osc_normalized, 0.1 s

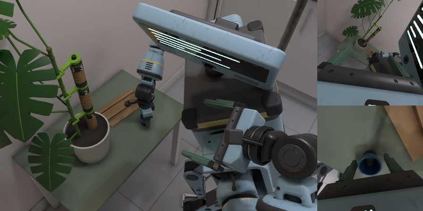R 345 -271 31, 0 0 -100, 38 -93 0, 78. L 157 256 724, 71 -52 -47, -34 -84 41, 110. Base. Camera 224 615 1226, 4 -64 -77, -100 -8 2

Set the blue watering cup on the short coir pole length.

[0.000, 0.000, -0.003, 0.000, 0.000, 0.000, -0.42, 0.000, 0.000, 0.000, 0.000, 0.000, 0.000, -1.00, 0.000, 0.000, 0.000]
